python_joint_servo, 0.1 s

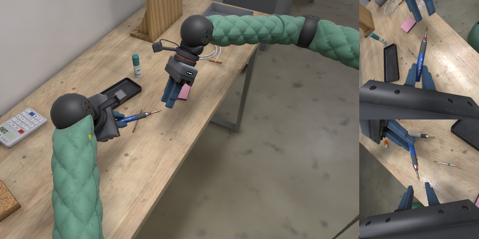R joints 77 27 -68 103 90 -73 -161, 750 117 134, 3 58 -81, 82 -48 -31, 30. L joints 65 54 -53 101 -77 75 -87, 813 246 118, 12 -65 -75, -75 44 -50, 15. Torso joints 560. Camera 338 586 735, 42 -53 -74, -79 -62 0
right.servo_j([1.343, 0.463, -1.187, 1.806, 1.563, -1.273, -2.812])
right.gripper.move(0.030)
left.servo_j([1.137, 0.937, -0.930, 1.762, -1.343, 1.314, -1.526])
left.gripper.move(0.015)
torso.move(0.560)

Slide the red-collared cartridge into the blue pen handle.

right.servo_j([1.385, 0.509, -1.202, 1.875, 1.530, -1.323, -2.803])
right.gripper.move(0.031)
left.servo_j([1.165, 0.897, -0.954, 1.710, -1.362, 1.340, -1.467])
left.gripper.move(0.000)
torso.move(0.559)
